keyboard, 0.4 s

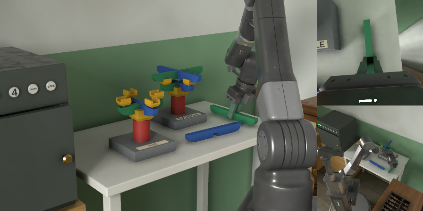R 272 509 1596, -23 93 30, 80 1 61, 18. Base. Camera 1310, 0 28 96, 100 1 0

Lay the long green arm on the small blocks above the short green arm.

> d2 r60 s7 q3 x17
